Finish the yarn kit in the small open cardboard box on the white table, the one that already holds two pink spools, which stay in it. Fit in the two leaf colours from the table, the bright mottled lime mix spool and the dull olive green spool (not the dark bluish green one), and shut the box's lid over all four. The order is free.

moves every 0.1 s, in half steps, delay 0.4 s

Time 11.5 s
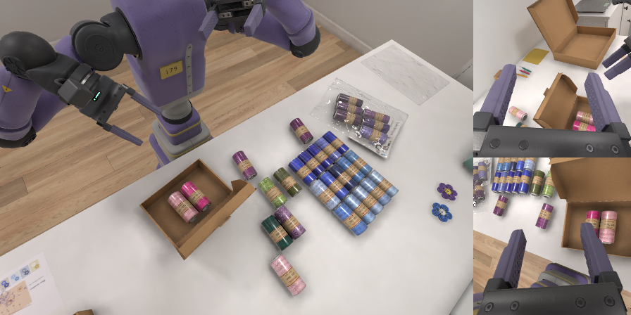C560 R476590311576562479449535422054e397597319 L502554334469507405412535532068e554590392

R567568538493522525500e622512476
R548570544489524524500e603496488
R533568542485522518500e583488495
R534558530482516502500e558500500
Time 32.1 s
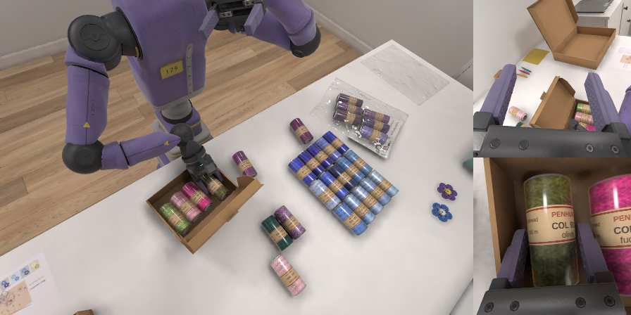C560 R498665317546576455430500428048e428615314 L503554334469507405412535532068e554589392

R495408492503500503500
R502410473504500506460
R506414455505500508460
R511414442509500510460
R513416437509500510500
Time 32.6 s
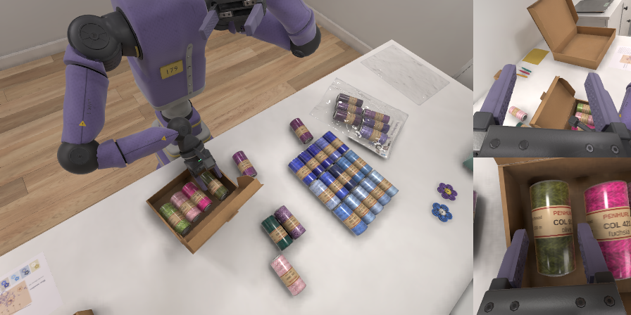C560 R497654317546577455430500428048e427609311 L502554334469507405412535532068e554589392

R513416438507500509466
R512416440509502510500
R516418440510502508500
R530428437506500507500
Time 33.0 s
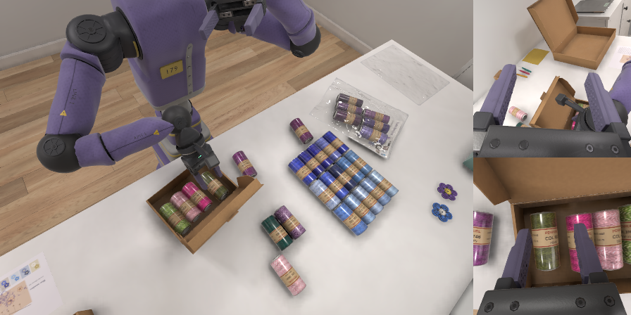C560 R499636306541582460430500428027e427597306 L503554334469507405412535532068e554589392

R544442433503500503500
R551474438501500503500
R550504448
R537536465
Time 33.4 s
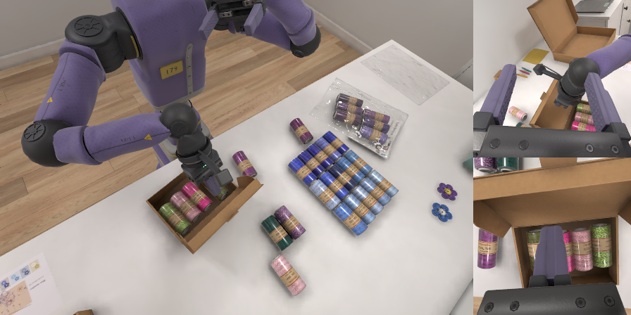C560 R503618292535587466430500429000e433587305 L502554334469507405412535532068e554589392

R520560480
R511566489
R509558493
R505536498
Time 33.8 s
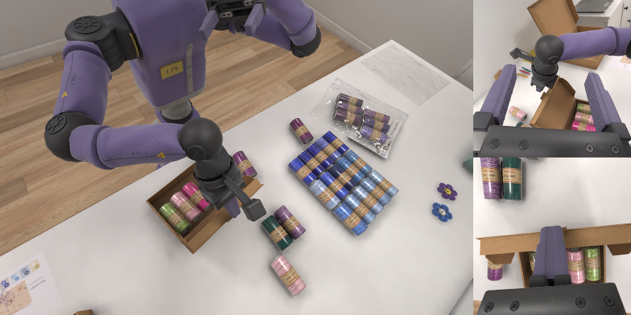C560 R514614279533589468430500428000e445586306 L503554334469507405412535532068e554589392

hold
hold
hold
hold
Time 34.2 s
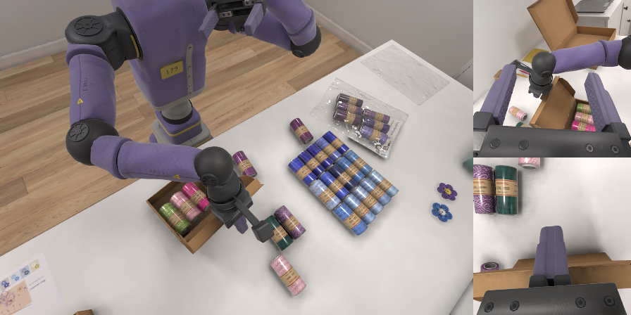C560 R517627276533588467430500428000e447591307 L503554334469507405412535532068e554589392

hold
R484488513
R470476527e475488493
R466472532501500498500e469484492
R466474534
